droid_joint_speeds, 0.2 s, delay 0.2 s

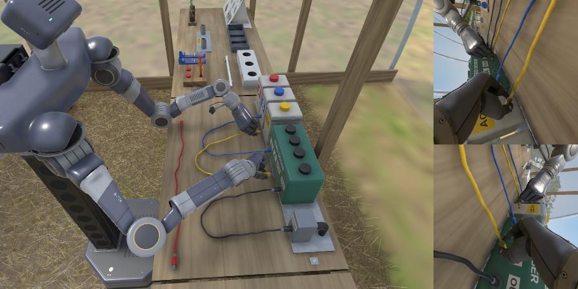R joints 38 66 -82 73 84 -37 -82, 659 -96 55, 70 1 -71, -2 100 0, 3, tips 16 33 124, 16 58 125, 6 45 62, -11 43 56, -22 42 51. L joints 7 38 -5 75 44 -73 -107, 657 131 55, 71 0 -70, 0 100 0, 4, tips 15 -32 124, 16 -57 125, 7 -45 63, -10 -42 56, -22 -42 51. Torso joints 560. Base. Camera 448 -692 845, 4 69 -72, 100 -5 0

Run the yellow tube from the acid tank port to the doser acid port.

[-0.07, 0.04, 0.03, -0.10, 0.04, -0.06, -0.03, 1.00, 0.000, 0.000, 0.000, 0.000, 0.000, 0.000, 0.000, 0.000, 0.000, 0.000, 0.000, 0.000, 0.000, 0.000, 0.000, -0.01, 0.05, 0.00, -0.09, 0.01, 0.03, -0.02, 1.00, 0.000, 0.000, 0.000, 0.000, 0.000, 0.000, 0.000, 0.000, 0.000, 0.000, 0.000, 0.000, 0.000, 0.000, 0.000, 0.000, 0.000, 0.000, 0.00]
